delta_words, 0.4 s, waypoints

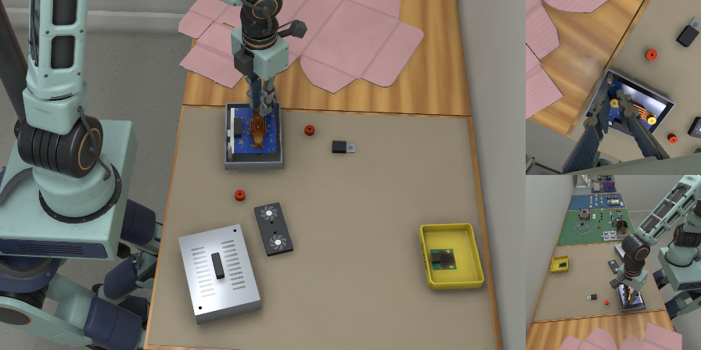R -15 1115 939, 0 100 0, 68 0 -73, 15. Base. Camera 1176, -1 82 57, 100 1 0

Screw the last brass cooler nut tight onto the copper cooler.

R left 6 away 2 ccw 51 open 6 B499500500
